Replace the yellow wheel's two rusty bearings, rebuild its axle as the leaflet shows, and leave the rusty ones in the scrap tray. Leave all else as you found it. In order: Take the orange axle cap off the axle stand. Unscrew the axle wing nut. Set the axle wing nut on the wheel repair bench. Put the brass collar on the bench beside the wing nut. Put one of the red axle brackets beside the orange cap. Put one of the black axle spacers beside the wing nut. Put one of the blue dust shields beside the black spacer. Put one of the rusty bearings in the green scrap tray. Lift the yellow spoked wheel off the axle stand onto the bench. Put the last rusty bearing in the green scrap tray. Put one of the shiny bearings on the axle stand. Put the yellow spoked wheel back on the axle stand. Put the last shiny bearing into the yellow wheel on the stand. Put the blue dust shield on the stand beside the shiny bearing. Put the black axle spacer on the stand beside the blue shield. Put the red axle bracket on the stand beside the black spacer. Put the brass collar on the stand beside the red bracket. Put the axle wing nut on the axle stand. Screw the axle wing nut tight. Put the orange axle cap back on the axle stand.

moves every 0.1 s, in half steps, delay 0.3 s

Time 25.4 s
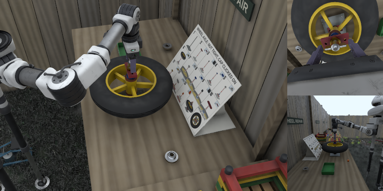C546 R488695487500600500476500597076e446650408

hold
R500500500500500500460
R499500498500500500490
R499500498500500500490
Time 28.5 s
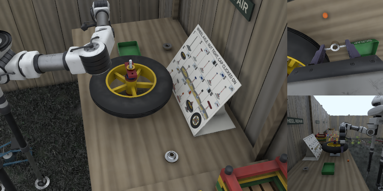C546 R456724539500600500476500597059e463656449

R496594506
R499570503
R500544500500500500517
R500520500
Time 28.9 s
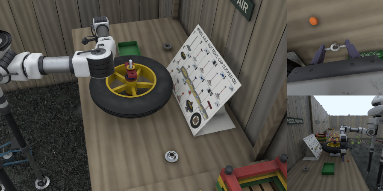C546 R454746542500600500476500597059e465667455

hold
R500500500
hold
hold
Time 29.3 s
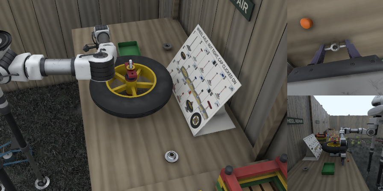C546 R454752542500600500476500597059e465671455

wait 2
R500484500
R500464500
R500434500
R501410497
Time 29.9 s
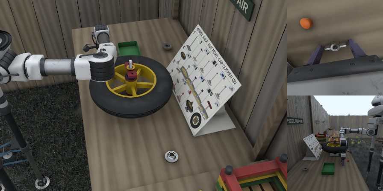C546 R454752542500600500476500597076e465670455

R504396494
R507392490500500500478
R509392485
R512392479
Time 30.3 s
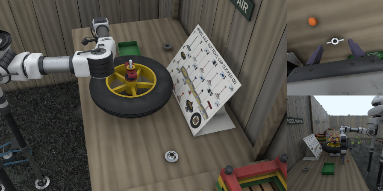C546 R454739542500600500476500597076e464664454

R517396470
R523400463
R528406455
R533412448
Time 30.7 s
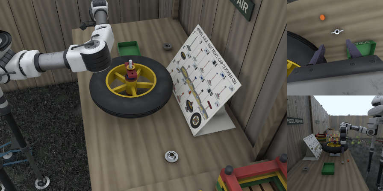C546 R456714538501600500476500597054e461650447

R539422436
R546432427
R552446420
R554458416
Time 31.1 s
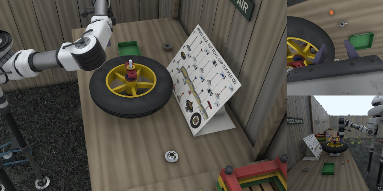C546 R461696530501600500476500597054e458644440

R556472411
R557484408
R558500406
R556512411
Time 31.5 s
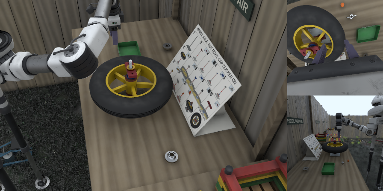C546 R472684514501600500476500597054e453641426

R548526426
R534542445
R520560471
R507572490
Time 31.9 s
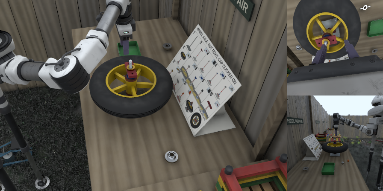C546 R484683494500600500476500597054e448645414

R502560499
R500540500
R500520500
hold
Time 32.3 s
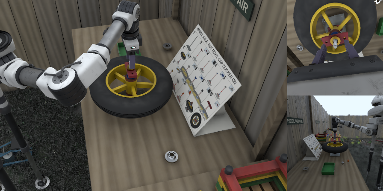C546 R488696487500600500476500597054e447653408

hold
R500500500500500500460
R500500500500500500460
R500500500500500500460
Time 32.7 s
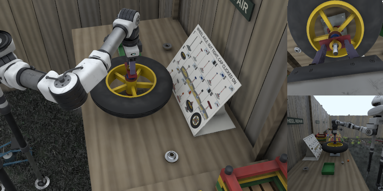C546 R489700487500600500476500597054e447654408

R500500500500500500460
R500500500500500500466
hold
hold
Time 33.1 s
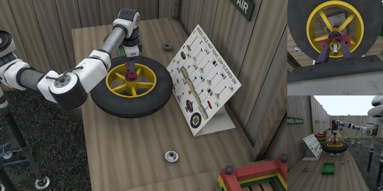C546 R488700487500600500476500597033e447654408

hold
R500492500
R500480500
R500462500
R500448500
R500440500
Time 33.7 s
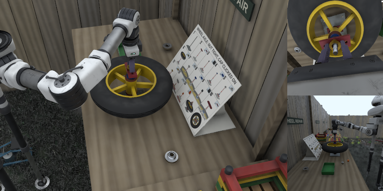C546 R488699487500600500476500597033e447654408

R495444504
R477468526e502476514
R457494550e508480523
R439518569
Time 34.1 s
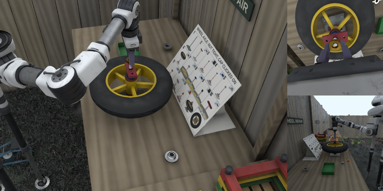C546 R488687487501600500476500597033e446648409

R431532580
R428544583501500502500
R428548583
R429554580
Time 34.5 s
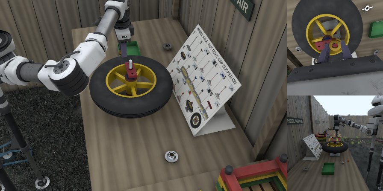C546 R479688498501600499476501597033e448645413

R431556580
R433562576
R434566573
R438570572
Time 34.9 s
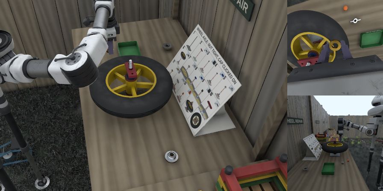C546 R464699515500600499476501597033e454646424

R441576568
R445582562
R448590556
R456598548
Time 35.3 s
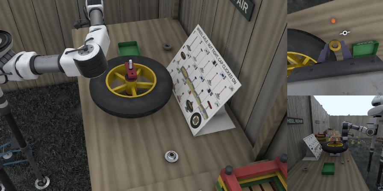C546 R450713530500600499476501597033e460650439

R465602540
R477602528
R487596515
R496572506
